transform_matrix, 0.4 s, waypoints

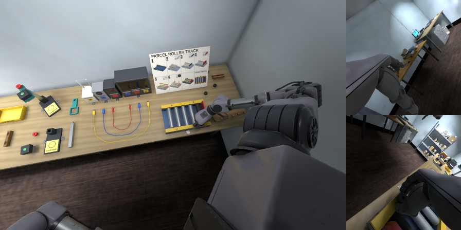R 166 -381 78, 1 -1 -100, 49 87 -1, 33, tips 15 23 124, 23 70 125, 5 71 125, -11 40 66, -27 38 60. L 436 495 297, -26 37 -89, 11 -91 -41, 96, tips 15 12 123, 26 -105 124, 5 -106 125, -16 -106 122, -40 -102 103. Base. Head -60 68. Camera 188 -49 924, 19 -32 -93, -87 -50 0
right matrix: -0.872 0.490 0.007 0.166 0.490 0.872 -0.013 -0.381 -0.012 -0.008 -1.000 0.078; gripper: 0.033; thumb: 0.015 0.023 0.124; index: 0.023 0.070 0.125; middle: 0.005 0.071 0.125; ring: -0.011 0.040 0.066; little: -0.027 0.038 0.060
left matrix: 0.960 0.105 -0.260 0.436 0.201 -0.905 0.374 0.495 -0.196 -0.411 -0.890 0.297; gripper: 0.096; thumb: 0.015 0.012 0.123; index: 0.026 -0.105 0.124; middle: 0.005 -0.106 0.125; ring: -0.016 -0.106 0.122; little: -0.040 -0.102 0.103
base: 0.000 0.000 0.000
head: -1.047 1.186

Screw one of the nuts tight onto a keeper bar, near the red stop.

right matrix: -0.918 -0.396 0.001 0.166 -0.396 0.918 0.003 -0.382 -0.003 0.002 -1.000 0.080; thumb: 0.015 0.022 0.124; index: 0.022 0.070 0.125; ring: -0.012 0.041 0.065; little: -0.027 0.038 0.059
left matrix: 0.960 0.106 -0.260 0.436 0.201 -0.906 0.373 0.495 -0.196 -0.410 -0.891 0.297
